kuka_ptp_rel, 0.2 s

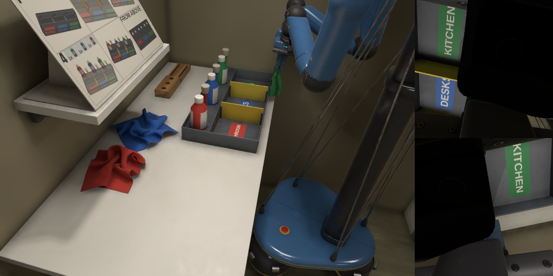R joints -2 -9 126 8 -112 -104, 371 -174 154, 6 13 -99, 94 33 10, 9. L joints -51 4 111 -4 -108 -21, 339 -85 154, 13 -6 -99, -94 -33 -11, 7. Torso joints 767. Base. Camera -67 1095 704, 43 -66 -62, -83 -56 3

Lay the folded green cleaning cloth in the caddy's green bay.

R: PTP_REL {A1 -1.05, A2 2.85, A3 -3.37, A4 -0.11, A5 0.65, A6 0.93}
R: GRIP(8.2)
L: PTP_REL {A1 2.94, A2 0.93, A3 -1.88, A4 0.44, A5 1.12, A6 -2.72}
L: GRIP(5.6)
